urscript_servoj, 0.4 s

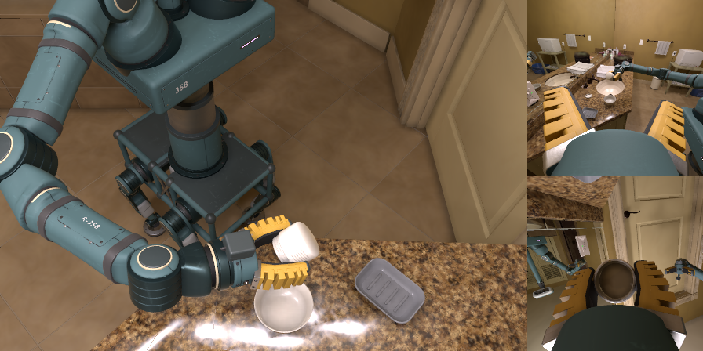R joints 68 87 94 80 143 -55 109, 656 -294 256, 46 87 -19, -89 46 0, 49. L joints 21 19 3 100 65 83 51, 540 195 470, 19 -98 -7, -98 -18 -11, 87. Torso joints 216. Camera 834 -550 890, -39 42 -82, 72 70 2
servoj([1.1824, 1.5171, 1.6425, 1.4034, 2.4910, -0.9605, 1.8959]) # right
rq_move(111) # right
servoj([0.3676, 0.3359, 0.0607, 1.7374, 1.1396, 1.4540, 0.8963]) # left
rq_move(1) # left
set_torso([0.216])

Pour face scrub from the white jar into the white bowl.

servoj([1.1511, 1.4163, 1.7460, 1.4002, 2.5904, -0.9620, 1.9827]) # right
rq_move(139) # right
servoj([0.3667, 0.3368, 0.0610, 1.7361, 1.1398, 1.4534, 0.8974]) # left
